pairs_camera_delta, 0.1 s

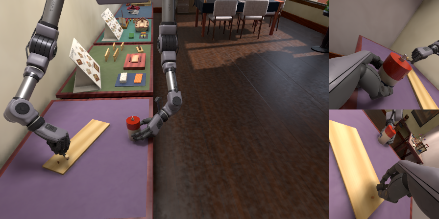R -428 172 867, -3 91 41, 99 -4 15, 5, tips 14 32 124, 22 61 125, 5 44 67, -11 40 59, -27 38 54. L -141 104 1009, -92 34 18, -5 -57 82, 54, tips 15 -14 124, 24 -83 125, 5 -83 126, -12 -43 56, -28 -40 51. Base. Camera 706, -1 -82 -58

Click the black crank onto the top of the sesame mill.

R: position x=+38 y=-34 z=+1 rotation rx=-1.0 ry=-0.2 rz=-3.2 grip=-5 thumb thumb_x=+3 thumb_y=+12 thumb_z=-3 index index_x=-1 index_y=-12 index_z=-4 middle middle_x=+0 middle_y=+0 middle_z=-2 ring ring_x=+0 ring_y=+1 ring_z=-1 little little_x=+0 little_y=+1 little_z=-1 | L: position x=+0 y=+0 z=+0 grip=-15 thumb thumb_x=+5 thumb_y=-45 thumb_z=-16 index index_x=-1 index_y=+24 index_z=-4 middle middle_x=-1 middle_y=+24 middle_z=-7 ring ring_x=+0 ring_y=+0 ring_z=+0 little little_x=+0 little_y=+1 little_z=+1 | base forward=+0 left=+0 turn_left=+0.0
